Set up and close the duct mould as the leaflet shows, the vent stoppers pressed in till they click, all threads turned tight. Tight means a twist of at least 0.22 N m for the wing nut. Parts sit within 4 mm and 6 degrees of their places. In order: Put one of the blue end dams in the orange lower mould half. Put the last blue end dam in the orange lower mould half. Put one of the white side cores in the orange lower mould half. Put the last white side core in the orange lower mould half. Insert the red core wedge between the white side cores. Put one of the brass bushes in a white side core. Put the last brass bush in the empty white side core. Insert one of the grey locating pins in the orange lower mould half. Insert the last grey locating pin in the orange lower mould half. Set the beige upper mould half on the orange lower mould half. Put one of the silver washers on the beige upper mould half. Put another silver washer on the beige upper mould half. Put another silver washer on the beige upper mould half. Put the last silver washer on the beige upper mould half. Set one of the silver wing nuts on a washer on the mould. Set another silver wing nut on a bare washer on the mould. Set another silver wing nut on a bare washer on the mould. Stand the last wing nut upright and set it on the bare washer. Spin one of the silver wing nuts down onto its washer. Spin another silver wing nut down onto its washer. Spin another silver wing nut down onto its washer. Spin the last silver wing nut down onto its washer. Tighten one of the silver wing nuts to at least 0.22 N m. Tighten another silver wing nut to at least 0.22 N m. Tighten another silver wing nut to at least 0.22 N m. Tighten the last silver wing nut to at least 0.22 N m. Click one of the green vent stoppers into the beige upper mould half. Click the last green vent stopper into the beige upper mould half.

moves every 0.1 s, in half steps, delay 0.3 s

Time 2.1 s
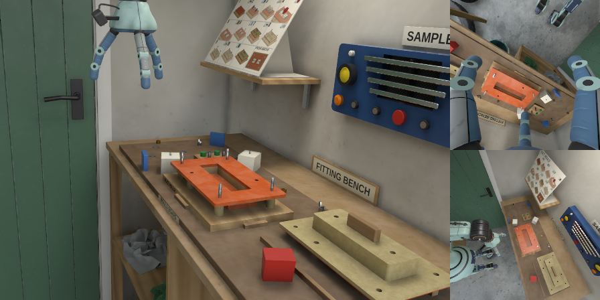C517 R452531479501600500454500589142t500418647i571541647m429541647e369455455

hold
B503502500
B512506498
B525511497
B537516495
B547520494
B552523493
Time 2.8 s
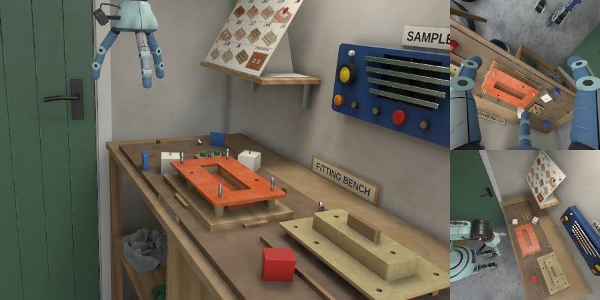C517 R455531482501600501454500589142t500418647i571541647m429541647e373455459

B556525493
B557525493
B555524493
B549522493
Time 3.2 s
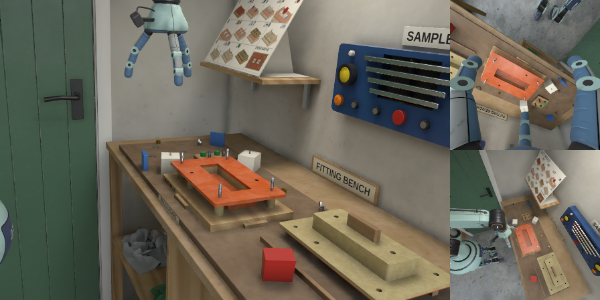C517 R471531499501600500456500590142t500418647i571541647m429541647e388455477

B540518494
B531514496
B519509498
hold
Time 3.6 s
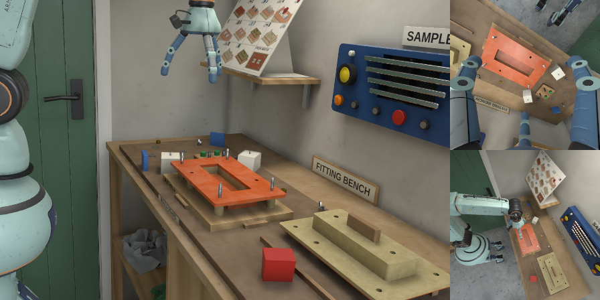C517 R487531515500600500458500591142t500418647i571541647m429541647e403455495

hold
Rt500501500i499500500m501500500 B500500500
R498494500t500512500i490494500m510494500
R503494509500504500500
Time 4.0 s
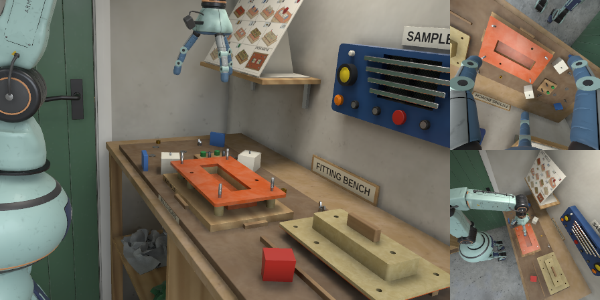C517 R491531519501600500458500591142t500418647i571541647m429541647e407455499

R494500511500510500500t500510499i491495499m509495499
R484512512500514500500t500507499i491495499m509495499
R479522517500520500500t500506500i490495500m510495500
R478528523500524500500t500506500i490494500m510494500
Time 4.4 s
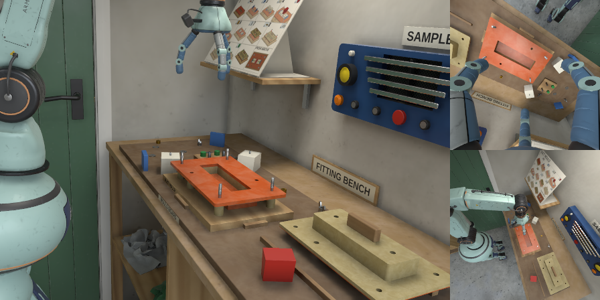C517 R490531520501600500462500592124t500430647i560535647m440535647e406455499

R475534528500526500500t500506500i489494500m511494500
R471538530500530500500t500507500i490494500m510494500
R469540530500532500500t500508500i490494500m510494500
R469542532500534500500t500508500i490494500m510494500
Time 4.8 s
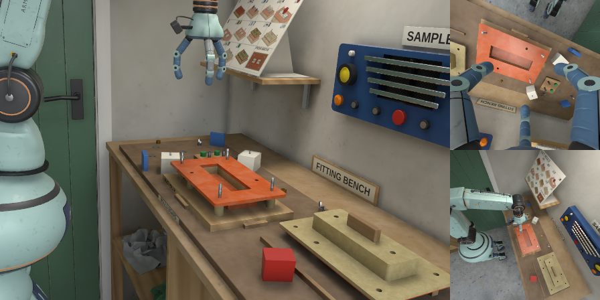C517 R485537525501600500478500598100t500438646i549528647m451528647e404455499

R468542533502534500500t500509500i490494500m510494500
R469540532502534500500t500509500i490494500m510494500
R469540532500534502500t500511500i490494500m510494500
R469540532500532502500t500512500i496497500m504497500
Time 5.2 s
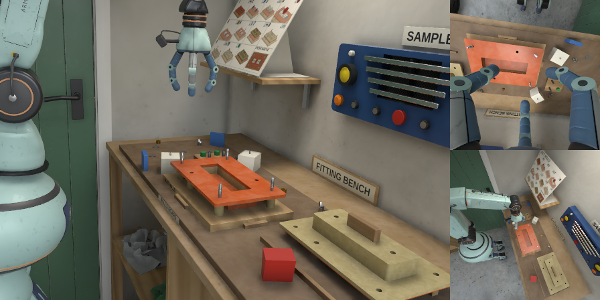C517 R479546532501600500503500600075t500448646i537521647m463521647e403455500

R468542533502534500500t500512500i496497500m504497500
R469542532502534500500t500512500i497498500m503498500
R469540530500532500500t500506499i489494497m511494497
R469540532500532500500t500504500i498499500m502499500
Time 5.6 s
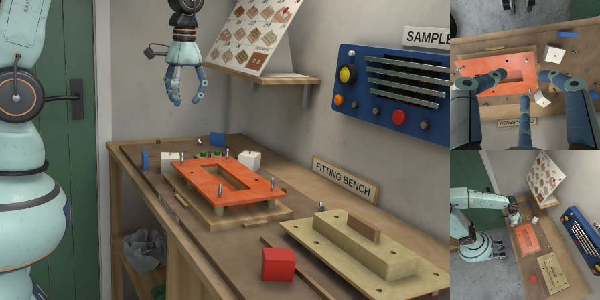C517 R472555539500600500528500596053t500462647i529516647m471516647e403455501

R471540532500534500500t500509497i489494496m511494496
R471542532500534500500t500501500i504502501m496502501
R469542532502534500500t500499501
R469540532502532500500
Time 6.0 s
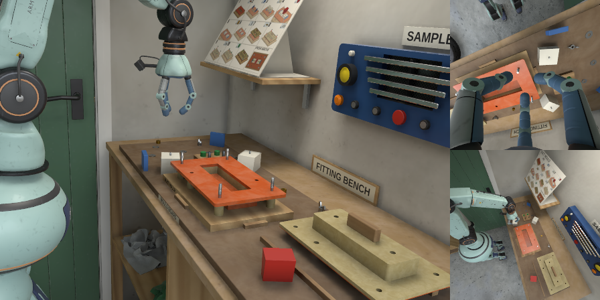C517 R465563546501600500551500586037t500471646i522512645m478512645e405455503

R469540532500532500500i503502501m497502501
R471540532500534500500
R471540532502534500500
R469540532502532500500
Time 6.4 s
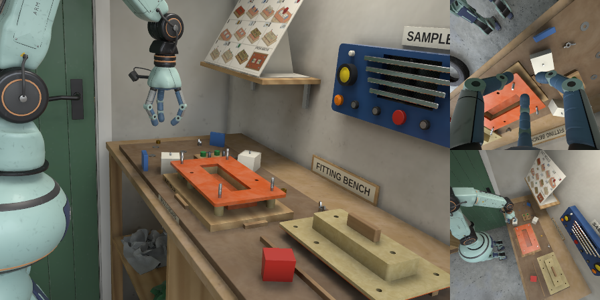C517 R458573553501600500571500571043t500470647i526514646m474514646e407457508

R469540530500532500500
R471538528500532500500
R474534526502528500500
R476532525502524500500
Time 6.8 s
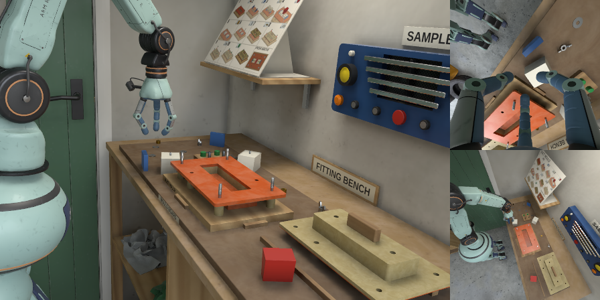C517 R452582560500600500586500551044t500470647i526515646m474515646e410459513

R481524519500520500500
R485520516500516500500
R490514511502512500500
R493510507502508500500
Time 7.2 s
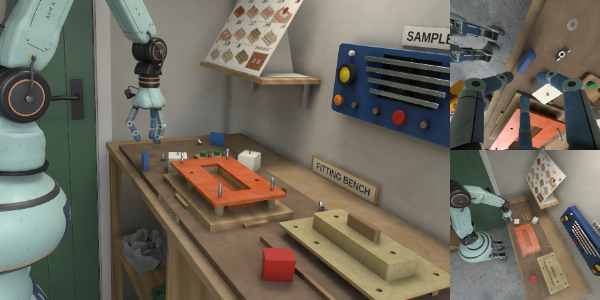C517 R447588565500600500594500534044t500470647i526515646m474515646e412461519

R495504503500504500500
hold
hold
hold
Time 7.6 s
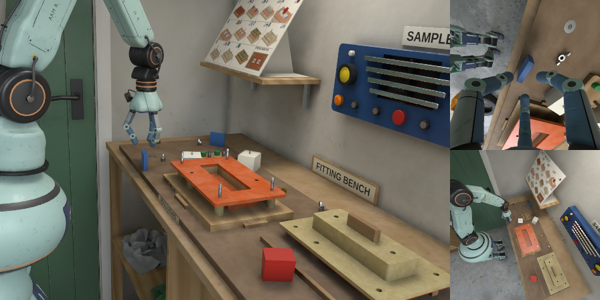C517 R445591567501600500596499527044t500470647i526515646m474515646e413462521

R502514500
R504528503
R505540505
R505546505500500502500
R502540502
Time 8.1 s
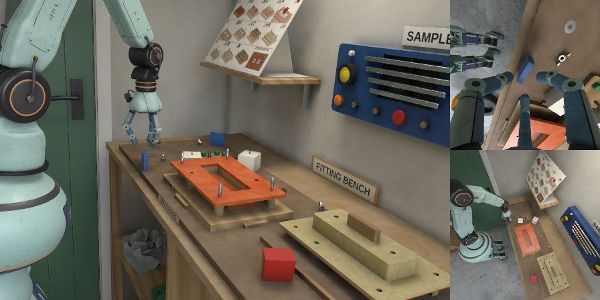C517 R445593567500600500596500527044t500470647i526515646m474515646e414463523

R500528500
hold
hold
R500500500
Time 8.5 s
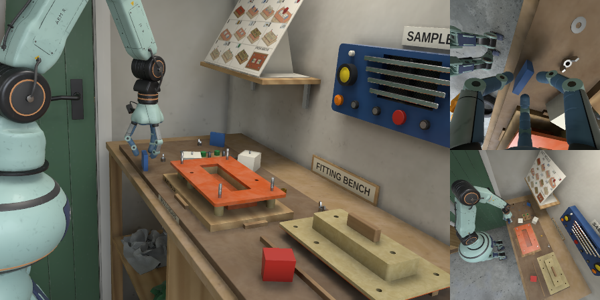C517 R446602568499600500596501527044t500470647i526515646m474515646e419467528

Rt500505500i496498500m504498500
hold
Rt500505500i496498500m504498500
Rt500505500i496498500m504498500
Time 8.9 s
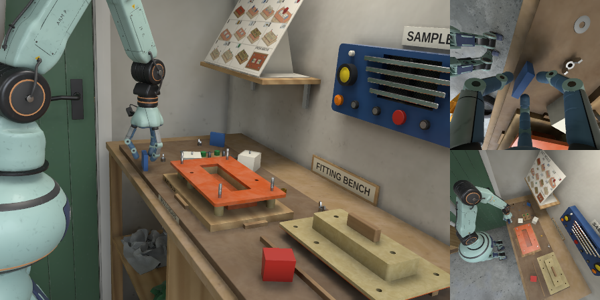C517 R446602567500600500596500527042t500471647i525515647m475514647e419467528

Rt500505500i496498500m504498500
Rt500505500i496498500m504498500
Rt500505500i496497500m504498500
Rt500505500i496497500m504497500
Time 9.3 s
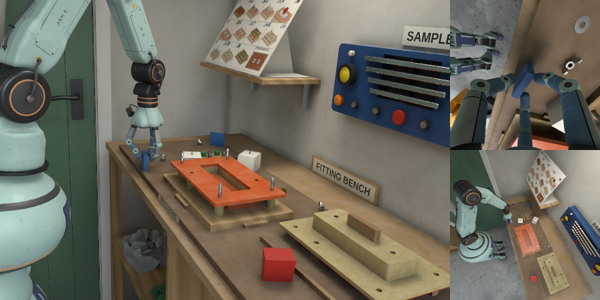C517 R446602567500600500596500527030t500478647i520512647m480512647e419467528

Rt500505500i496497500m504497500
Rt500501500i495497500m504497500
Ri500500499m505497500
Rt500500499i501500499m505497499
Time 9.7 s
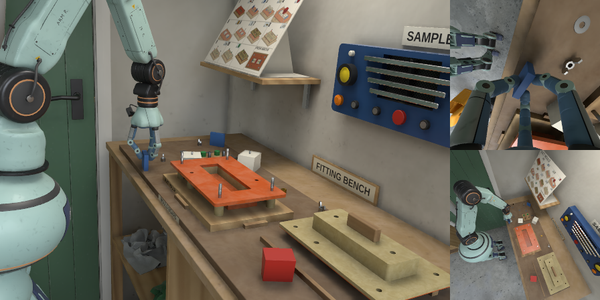C517 R446602567500600500596500527021t500483647i517509647m483510647e419467528

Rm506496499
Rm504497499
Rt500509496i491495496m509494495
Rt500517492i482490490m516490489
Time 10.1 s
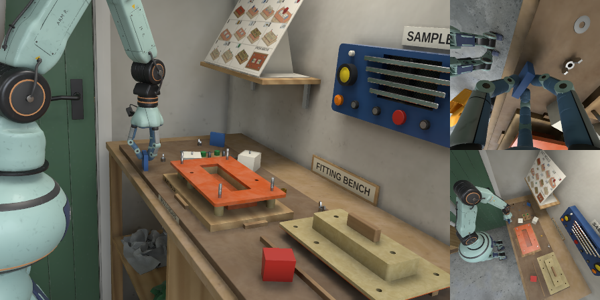C517 R446602567500600500596500527019t500481647i516509646m487508647e419467528

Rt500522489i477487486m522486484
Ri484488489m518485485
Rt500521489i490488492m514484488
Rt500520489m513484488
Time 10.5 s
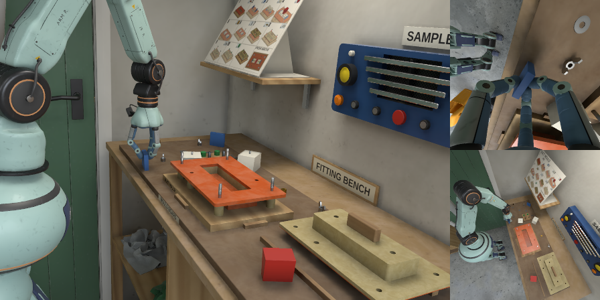C517 R446602567500600500596500527008t500484646i507508643m495508644e419467528

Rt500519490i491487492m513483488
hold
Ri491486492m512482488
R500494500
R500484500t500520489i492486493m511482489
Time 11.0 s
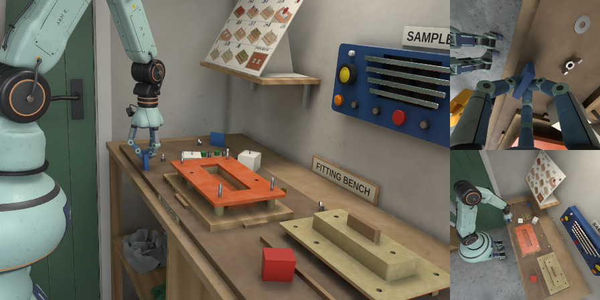C517 R446602567500600500596500527008t500484646i507507643m495508644e419467528

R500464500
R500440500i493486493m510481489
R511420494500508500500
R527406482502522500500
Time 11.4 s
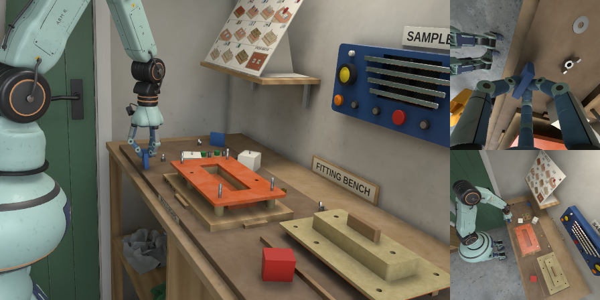C517 R446600567500600500596500527008t500483646i507507643m495507644e417465526

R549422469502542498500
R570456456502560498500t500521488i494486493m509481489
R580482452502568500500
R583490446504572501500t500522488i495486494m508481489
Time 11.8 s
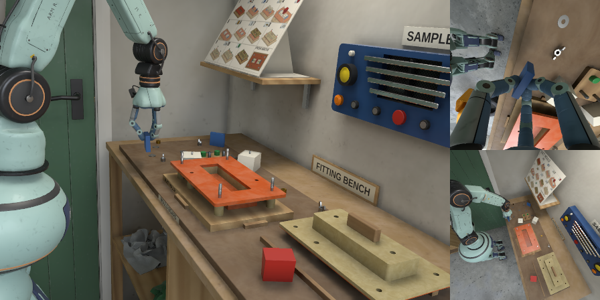C517 R450582565500600501599500516007t500483647i507506643m495507644e410459514

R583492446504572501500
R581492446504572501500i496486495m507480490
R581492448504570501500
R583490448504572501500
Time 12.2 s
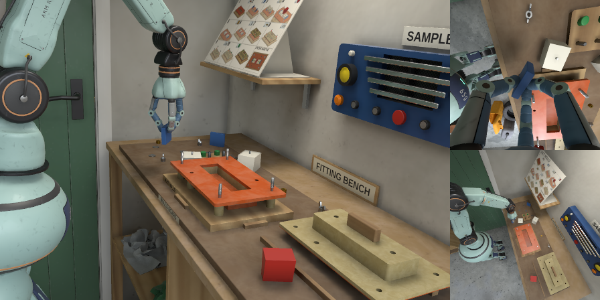C517 R467578554501600504594501465007t500483647i507506643m494506644e415460511

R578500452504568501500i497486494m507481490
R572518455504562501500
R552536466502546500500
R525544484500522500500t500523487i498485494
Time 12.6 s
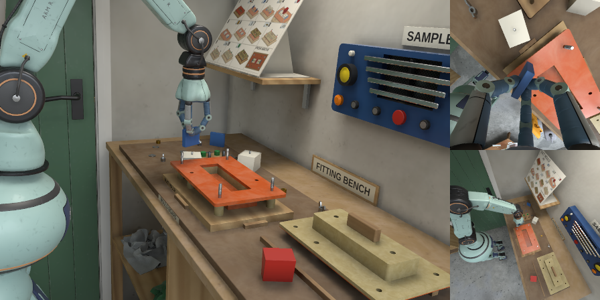C517 R485576543502600507563504422007t500483647i507506644m494506644e422462508

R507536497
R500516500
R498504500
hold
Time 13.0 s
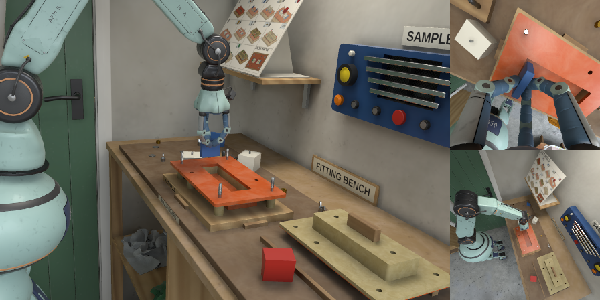C517 R494583537503600508539506408008t500483647i507506643m494506644e430466509

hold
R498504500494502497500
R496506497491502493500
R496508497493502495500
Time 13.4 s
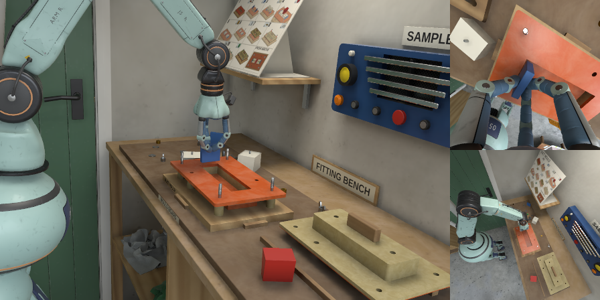C517 R494584537503600508539506408008t500483647i507506643m494506644e430466509

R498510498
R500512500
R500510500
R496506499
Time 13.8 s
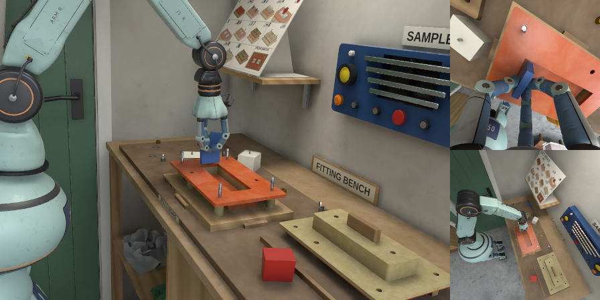C517 R494586536506600503538501407008t500483647i507506643m494506644e429466510

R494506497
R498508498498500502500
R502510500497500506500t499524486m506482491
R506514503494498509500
